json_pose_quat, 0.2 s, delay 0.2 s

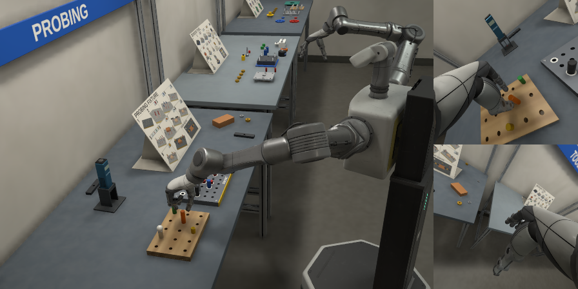R 508 -443 298, 0 0 -100, 100 0 0, 104, tips 9 -10 133, 25 112 135, 7 113 135, -11 113 131. L 484 656 89, 0 0 -100, -93 -37 0, 14, tips 15 -29 134, 17 -72 136, 7 -47 80, -11 -43 71. Base. Camera -357 1549 1000, 53 -70 -48, -81 -58 -5
{"right": {"position": [0.508, -0.443, 0.298], "rotation": [0.001, -0.707, -0.707, 0.001], "gripper": 0.104, "thumb": [0.009, -0.010, 0.133], "index": [0.025, 0.112, 0.135], "middle": [0.007, 0.113, 0.135], "ring": [-0.011, 0.113, 0.131]}, "left": {"position": [0.484, 0.656, 0.089], "rotation": [0.001, -0.828, 0.560, 0.001], "gripper": 0.014, "thumb": [0.015, -0.029, 0.134], "index": [0.017, -0.072, 0.136], "middle": [0.007, -0.047, 0.080], "ring": [-0.011, -0.043, 0.071]}, "base": [0.000, 0.000, 0.000]}

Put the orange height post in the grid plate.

{"left": {"position": [0.484, 0.657, 0.079], "index": [0.016, -0.072, 0.136]}}
